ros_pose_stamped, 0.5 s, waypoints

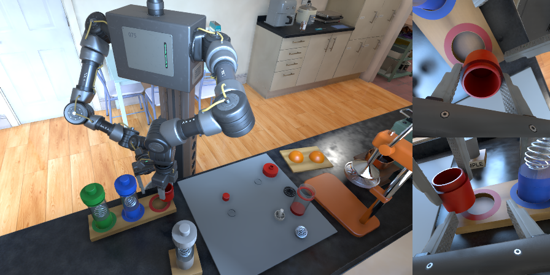R 441 150 56, 66 67 -34, 71 -70 0, 73. L 451 215 83, 0 0 -100, -100 -1 0, 56. Base. Camera 945 514 835, -73 -22 -65, -34 94 5
right_pose: {position: {x: 0.4410, y: 0.1504, z: 0.0556}, orientation: {x: -0.757, y: -0.315, z: -0.529, w: 0.220}}
right_gripper: {position: 0.0731}
left_pose: {position: {x: 0.4515, y: 0.2153, z: 0.0832}, orientation: {x: 0.709, y: -0.705, z: 0.000, w: 0.002}}
left_gripper: {position: 0.0563}
base: {forward: 0.0000, left: 0.0000, turn_left: 0.000}

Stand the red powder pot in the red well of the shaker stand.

right_pose: {position: {x: 0.4383, y: 0.1550, z: 0.0562}, orientation: {x: -0.756, y: -0.318, z: -0.528, w: 0.222}}
left_pose: {position: {x: 0.4798, y: 0.1981, z: 0.0772}, orientation: {x: 0.792, y: -0.611, z: -0.001, w: -0.001}}
left_gripper: {position: 0.0504}
